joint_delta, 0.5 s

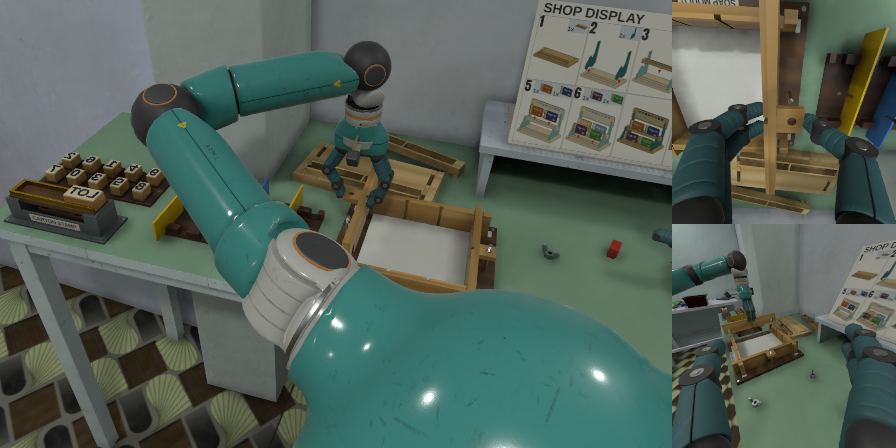R joints 36 46 19 124 108 -64 61, 456 -165 247, 35 93 -7, 94 -35 -1, 126, tips 0 -75 146, 12 74 147, -12 74 147. L joints 92 89 -55 113 -78 96 147, 445 315 130, 0 0 -100, -15 99 0, 38, tips 0 27 145, 12 -28 146, -12 -28 146. Torso joints 420. Base. Camera -293 57 691, 72 29 -63, 40 -91 5

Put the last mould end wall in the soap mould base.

R499500501500500500500500 L481497492497491487492485t500482494i500513496m500513496 B500500500
